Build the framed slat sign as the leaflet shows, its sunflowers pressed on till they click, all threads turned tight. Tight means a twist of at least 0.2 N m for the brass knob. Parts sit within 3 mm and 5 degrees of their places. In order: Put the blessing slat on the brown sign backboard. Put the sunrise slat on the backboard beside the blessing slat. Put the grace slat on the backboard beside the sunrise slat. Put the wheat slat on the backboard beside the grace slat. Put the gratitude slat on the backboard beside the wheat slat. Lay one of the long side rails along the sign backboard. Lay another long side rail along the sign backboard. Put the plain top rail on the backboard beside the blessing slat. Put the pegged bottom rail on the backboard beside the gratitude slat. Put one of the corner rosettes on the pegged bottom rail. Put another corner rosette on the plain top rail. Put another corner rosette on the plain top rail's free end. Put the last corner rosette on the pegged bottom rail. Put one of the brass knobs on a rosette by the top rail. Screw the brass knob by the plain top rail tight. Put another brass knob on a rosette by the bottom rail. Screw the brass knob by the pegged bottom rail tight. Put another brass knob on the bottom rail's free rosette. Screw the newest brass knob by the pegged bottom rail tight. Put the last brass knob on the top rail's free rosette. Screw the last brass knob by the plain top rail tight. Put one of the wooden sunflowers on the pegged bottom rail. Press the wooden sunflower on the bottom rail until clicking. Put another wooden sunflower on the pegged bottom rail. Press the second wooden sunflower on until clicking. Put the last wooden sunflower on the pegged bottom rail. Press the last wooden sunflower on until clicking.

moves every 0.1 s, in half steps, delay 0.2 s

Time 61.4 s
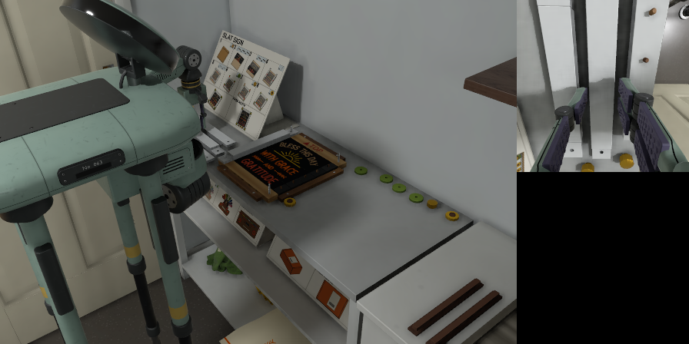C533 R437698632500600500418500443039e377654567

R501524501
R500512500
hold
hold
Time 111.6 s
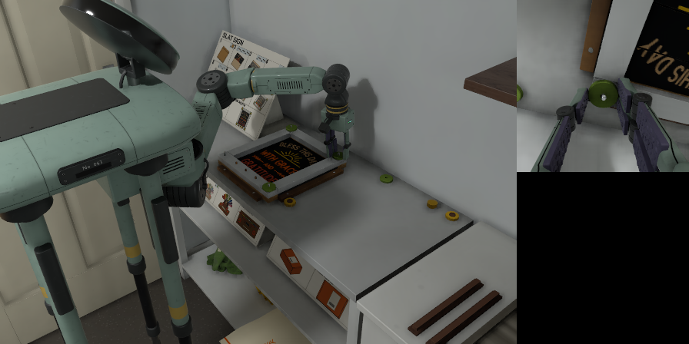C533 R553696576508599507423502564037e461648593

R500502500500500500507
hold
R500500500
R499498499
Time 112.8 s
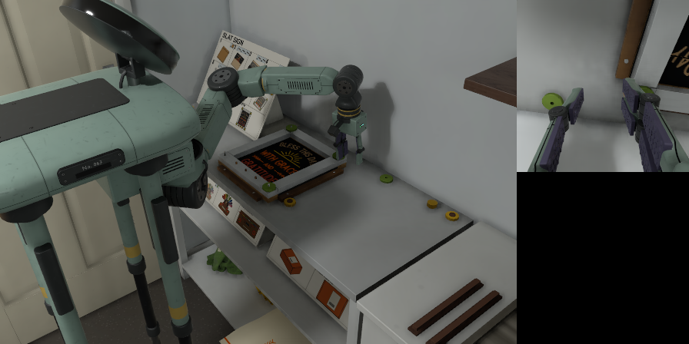C533 R565693560510599508433501574049e475646587

R593520476503516497500
R567524484503514497500
R534518493
R513508499
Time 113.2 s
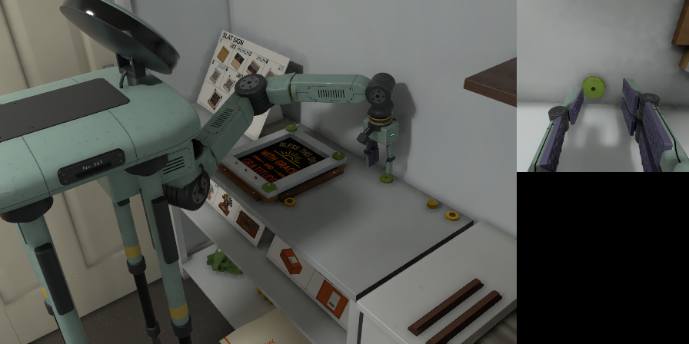C533 R583697555511599509441499581049e492649579

hold
hold
hold
R500500500
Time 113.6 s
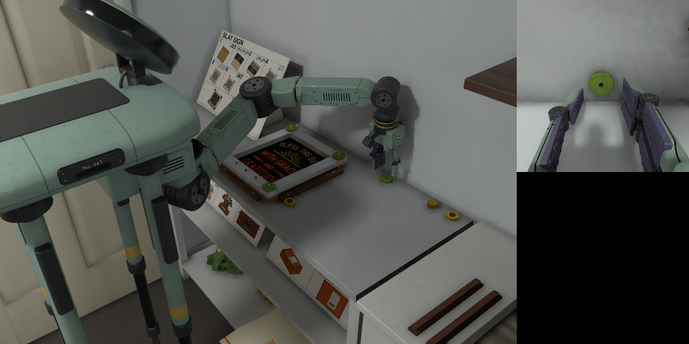C533 R585698555512599509442500582049e493649579

R501510499
R503528497
R503540497
R501534499
R500520500
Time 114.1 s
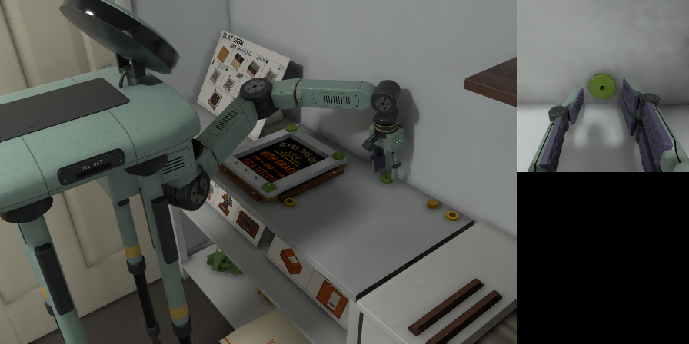C533 R585702554512599509442500582049e493651579

R500508500
hold
hold
R500500500500500500483
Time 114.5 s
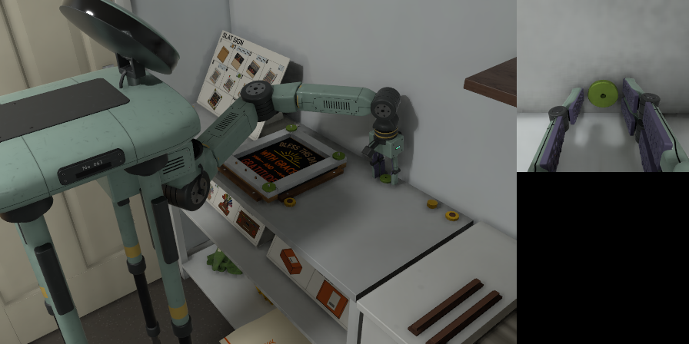C533 R585705554512599509442500582049e493653580

hold
hold
hold
hold
hold
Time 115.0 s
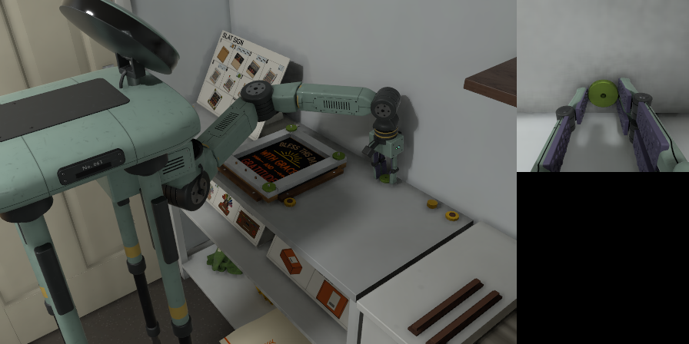C533 R585705554512599509442500582037e493653580

R500502500500500500492
hold
hold
R500502500500500500504
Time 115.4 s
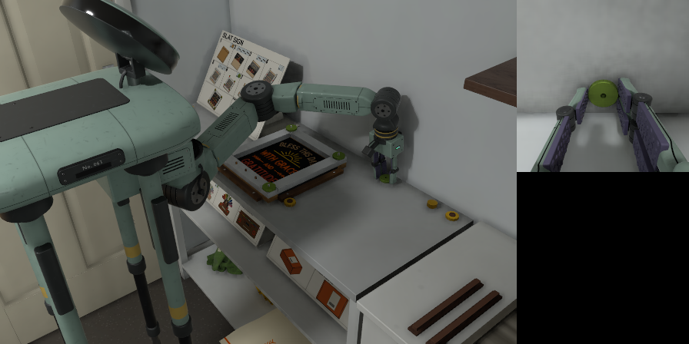C533 R585705554512599509442499582037e493653580

hold
hold
R500478500
R496452501
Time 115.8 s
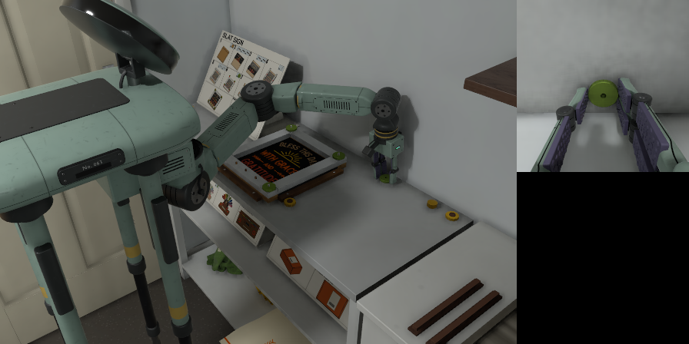C533 R585705554512599509442499582037e493653580

R476426506
R453418514
R427432522
R409454525
